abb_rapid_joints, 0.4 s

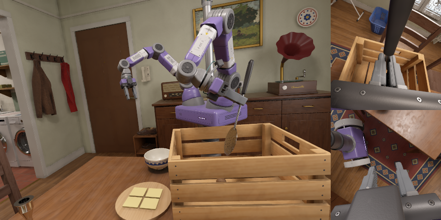R joints 36 21 31 99 -10 64 -92, 440 -234 333, 0 37 -93, 100 0 0, 40. L joints 4 26 -15 108 -57 90 -18, 288 438 323, -62 58 -53, 61 78 15, 8. Torso joints 264. Camera 827 800 418, -51 -84 -17, -84 53 -9
T_ROB_R: MoveAbsJ [35.7,21.0,30.6,98.6,-9.8,63.6,-92.1], vmax, fine, tool0;
T_ROB_R: g_MoveTo 40.3;
T_ROB_L: MoveAbsJ [3.9,26.4,-14.6,108.3,-56.8,89.8,-18.5], vmax, fine, tool0;
T_ROB_L: g_MoveTo 8.2;
Set_torso [263.7];

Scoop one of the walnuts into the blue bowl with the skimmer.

T_ROB_R: MoveAbsJ [35.7,21.0,30.6,98.7,-9.8,63.6,-92.2], vmax, fine, tool0;
T_ROB_L: MoveAbsJ [5.8,36.6,-15.4,107.4,-57.5,85.6,-12.5], vmax, fine, tool0;
T_ROB_L: g_MoveTo 0.0;
